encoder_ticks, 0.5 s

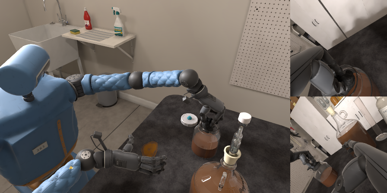R joints 103 22 -88 107 9 -45 163, 649 118 157, 21 96 -17, 98 -21 0, 96, tips 17 -37 106, 32 130 106, 6 131 107, -20 131 104. L joints 114 31 -66 50 56 -78 29, 817 354 165, 7 2 -100, -97 -24 -7, 13, tips 15 -18 124, 23 -47 123, 6 -49 126, -14 -43 56. Torso joints 133. Camera 901 -296 722, -44 69 -57, 85 52 -2
3220,2296,1049,3261,2147,1535,3908,96,17,-37,106,32,130,106,6,131,107,-20,131,104,3346,2402,1296,2616,2683,1162,2374,13,15,-18,124,23,-47,123,6,-49,126,-14,-43,56,133

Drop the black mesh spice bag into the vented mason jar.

3219,2296,1049,3260,2147,1536,3908,96,17,-37,106,32,130,107,6,131,107,-21,131,104,3340,2410,1299,2637,2684,1149,2383,40,16,-18,124,26,-76,125,6,-73,125,-13,-42,65,133
